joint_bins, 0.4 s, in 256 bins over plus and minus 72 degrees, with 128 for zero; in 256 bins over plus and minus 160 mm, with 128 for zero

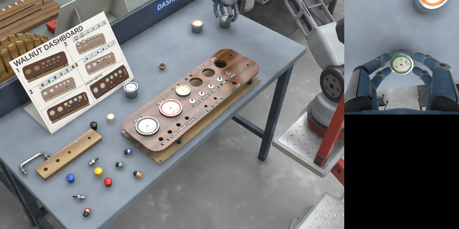R joints 20 59 58 0 63 -11, 956 -256 51, -1 0 -100, 99 -17 -1, 50, tips 18 -32 147, 18 34 146, -18 34 146, -18 -33 147. Torso joints 441. Base. Camera 1 1103 1184, 46 -48 -74, -72 -69 0

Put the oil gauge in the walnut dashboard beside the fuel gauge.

128 128 128 128 127 128 80 128 129 128 128 124 128 128 129 128 128 127 128 128 128 128 128
